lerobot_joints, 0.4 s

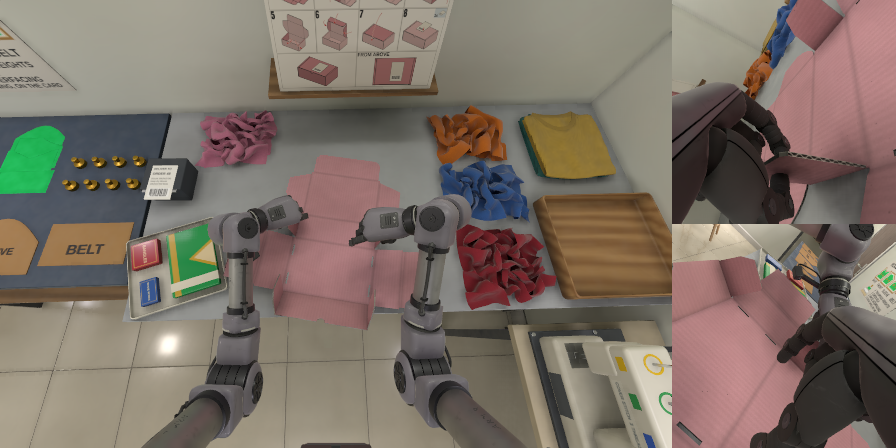R joints 10 -9 114 43 -112 -71, 428 -82 910, 9 19 -98, -3 98 19, 47, tips 15 4 124, 24 89 126, 5 44 74, -11 40 66, -27 38 60. L joints 7 -4 102 41 -73 -82, 524 116 845, 45 -13 -88, -22 94 -26, 0, tips 11 -35 108, 21 -46 107, 5 -46 61, -12 -43 56, -28 -40 50. Torso joints 483. Base. Head 0 69. Camera 216 0 1570, 36 0 -93, 0 -100 0
{"right_j1.pos": 10.3, "right_j2.pos": -9.3, "right_j3.pos": 113.8, "right_j4.pos": 42.6, "right_j5.pos": -112.0, "right_j6.pos": -71.1, "right_grip.pos": 49, "right_thumb_x.pos": 15.3, "right_thumb_y.pos": 4.4, "right_thumb_z.pos": 124.3, "right_index_x.pos": 24.4, "right_index_y.pos": 89.4, "right_index_z.pos": 125.7, "right_middle_x.pos": 5.0, "right_middle_y.pos": 43.6, "right_middle_z.pos": 74.3, "right_ring_x.pos": -11.3, "right_ring_y.pos": 40.2, "right_ring_z.pos": 66.3, "right_little_x.pos": -27.0, "right_little_y.pos": 37.6, "right_little_z.pos": 59.7, "left_j1.pos": 6.7, "left_j2.pos": -4.2, "left_j3.pos": 101.9, "left_j4.pos": 40.8, "left_j5.pos": -73.5, "left_j6.pos": -81.8, "left_grip.pos": 0, "left_thumb_x.pos": 11.1, "left_thumb_y.pos": -34.9, "left_thumb_z.pos": 107.8, "left_index_x.pos": 20.8, "left_index_y.pos": -46.4, "left_index_z.pos": 107.2, "left_middle_x.pos": 5.0, "left_middle_y.pos": -45.7, "left_middle_z.pos": 61.0, "left_ring_x.pos": -11.8, "left_ring_y.pos": -43.2, "left_ring_z.pos": 55.9, "left_little_x.pos": -27.7, "left_little_y.pos": -40.1, "left_little_z.pos": 50.3, "t1.pos": 483.2, "forward.pos": 0.0, "left.pos": 0.0, "turn_left.pos": 0.0, "pan.pos": 0.0, "tilt.pos": 68.8}

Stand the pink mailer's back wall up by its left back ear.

{"right_j1.pos": 19.2, "right_j2.pos": -11.4, "right_j3.pos": 101.0, "right_j4.pos": 38.7, "right_j5.pos": -111.7, "right_j6.pos": -75.9, "right_grip.pos": 51, "right_thumb_x.pos": 15.3, "right_thumb_y.pos": 2.4, "right_thumb_z.pos": 124.3, "right_index_x.pos": 24.9, "right_index_y.pos": 88.9, "right_index_z.pos": 125.8, "right_middle_x.pos": 5.0, "right_middle_y.pos": 43.4, "right_middle_z.pos": 73.9, "right_ring_x.pos": -11.2, "right_ring_y.pos": 40.4, "right_ring_z.pos": 66.0, "right_little_x.pos": -27.0, "right_little_y.pos": 37.6, "right_little_z.pos": 59.8, "left_j1.pos": 13.4, "left_j2.pos": -4.4, "left_j3.pos": 92.2, "left_j4.pos": 40.8, "left_j5.pos": -70.9, "left_j6.pos": -83.6, "left_grip.pos": 0, "left_thumb_x.pos": 18.6, "left_thumb_y.pos": -53.5, "left_thumb_z.pos": 98.3, "left_index_x.pos": 19.7, "left_index_y.pos": -31.6, "left_index_z.pos": 95.8, "left_middle_x.pos": 5.0, "left_middle_y.pos": -45.6, "left_middle_z.pos": 62.9, "left_ring_x.pos": -11.7, "left_ring_y.pos": -43.3, "left_ring_z.pos": 55.9, "left_little_x.pos": -27.3, "left_little_y.pos": -39.4, "left_little_z.pos": 50.9, "t1.pos": 482.7, "forward.pos": 0.0, "left.pos": 0.0, "turn_left.pos": 0.0, "pan.pos": -0.1, "tilt.pos": 68.8}
